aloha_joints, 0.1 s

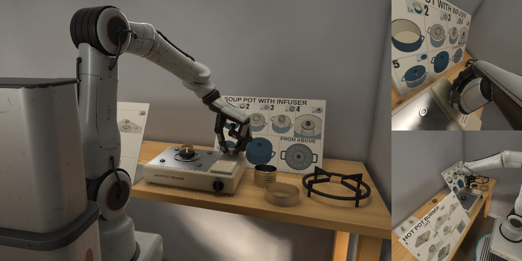R joints 18 0 113 -56 61 61, 525 -258 113, 0 1 -100, 25 -97 -1, 19, tips 21 44 177, 34 84 178, 8 84 178, -15 61 79, -31 60 72. Torso joints 352. Base. Camera -534 -368 451, 94 22 -25, 22 -97 0
[0.321, -0.001, 1.966, -0.970, 1.071, 1.062, 0.14, 0.021, 0.044, 0.177, 0.034, 0.084, 0.178, 0.008, 0.084, 0.178, -0.015, 0.061, 0.079, -0.031, 0.060, 0.072, 0.352, 0.000, 0.000, 0.000]

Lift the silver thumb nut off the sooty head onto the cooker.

[0.318, 0.002, 1.970, -0.974, 1.070, 1.074, 0.03, 0.023, 0.061, 0.172, 0.032, 0.075, 0.175, 0.008, 0.077, 0.175, -0.014, 0.060, 0.079, -0.031, 0.060, 0.072, 0.352, 0.000, 0.000, 0.000]
